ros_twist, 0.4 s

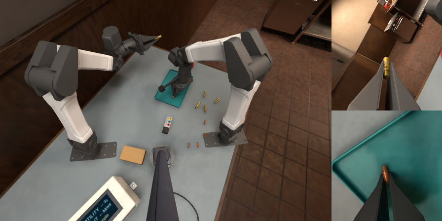R 312 -94 16, -2 6 -100, 76 65 2, 6. L 479 -19 235, 49 -87 0, -30 -17 -94, 9. Camera -96 -6 626, 47 -5 -88, -10 -99 0

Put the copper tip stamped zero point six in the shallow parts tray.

right_twist: {linear: {x: 0.002, y: 0.002, z: 0.001}, angular: {x: 0.01, y: -0.01, z: 0.00}}
right_gripper: {position: 0.021}
left_twist: {linear: {x: 0.000, y: 0.000, z: 0.000}, angular: {x: 0.00, y: 0.00, z: 0.00}}
left_gripper: {position: 0.000}
